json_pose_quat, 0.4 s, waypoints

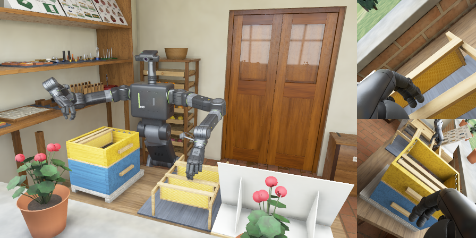R 478 -328 360, 0 0 -100, 9 100 0, 27, tips 15 25 124, 24 68 126, 6 68 126, -10 40 66, -21 39 60. L 566 482 170, 4 0 -100, -100 2 -4, 27, tips 15 -26 124, 24 -68 126, 7 -68 125, -10 -40 66, -22 -39 60. Base. Camera 1663 798 785, -91 -32 -27, -34 94 1
{"right": {"position": [0.478, -0.328, 0.360], "rotation": [0.001, 0.047, 0.999, 0.000], "gripper": 0.027, "thumb": [0.015, 0.025, 0.124], "index": [0.024, 0.068, 0.126], "middle": [0.006, 0.068, 0.126], "ring": [-0.010, 0.040, 0.066], "little": [-0.021, 0.039, 0.060]}, "left": {"position": [0.566, 0.482, 0.170], "rotation": [0.016, -0.701, 0.713, -0.014], "gripper": 0.027, "thumb": [0.015, -0.026, 0.124], "index": [0.024, -0.068, 0.126], "middle": [0.007, -0.068, 0.125], "ring": [-0.010, -0.040, 0.066], "little": [-0.022, -0.039, 0.060]}, "base": [0.000, 0.000, 0.000]}

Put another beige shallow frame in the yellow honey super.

{"right": {"position": [0.477, -0.328, 0.361], "rotation": [0.001, 0.045, 0.999, 0.001], "thumb": [0.015, 0.024, 0.124], "index": [0.024, 0.069, 0.126], "ring": [-0.010, 0.040, 0.065]}, "left": {"position": [0.567, 0.479, 0.170], "rotation": [0.016, -0.700, 0.713, -0.014], "gripper": 0.028, "thumb": [0.015, -0.025, 0.124], "index": [0.023, -0.068, 0.126], "little": [-0.021, -0.039, 0.060]}}
